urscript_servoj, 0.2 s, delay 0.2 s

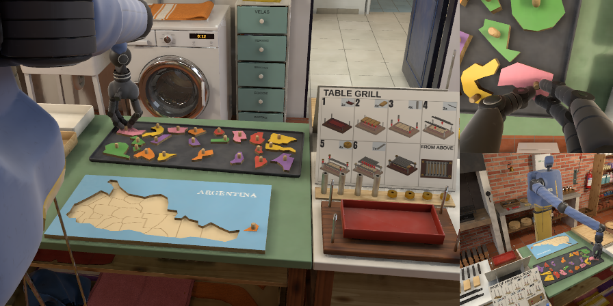R joints 76 2 -105 29 -69 8 35, 1003 -58 838, 1 4 -100, 8 100 4, 1, tips 0 -12 177, 15 14 179, -15 8 177. Torso joints 875. Base. Camera -636 -547 1670, 86 5 -50, 5 -100 -2
servoj([1.3312, 0.0329, -1.8259, 0.5083, -1.2002, 0.1351, 0.6066])
rq_move(254)
set_thumb([0.000, -0.012, 0.177])
set_index([0.015, 0.014, 0.179])
set_middle([-0.015, 0.008, 0.177])
set_torso([0.875])
set_base([0.000, 0.000, 0.0000])

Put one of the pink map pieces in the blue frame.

servoj([1.3323, 0.0488, -1.8175, 0.5411, -1.2005, 0.1206, 0.6194])
rq_move(255)
set_thumb([0.000, -0.009, 0.175])
set_index([0.015, 0.009, 0.177])
set_middle([-0.015, 0.009, 0.177])
set_base([0.000, 0.000, -0.0001])
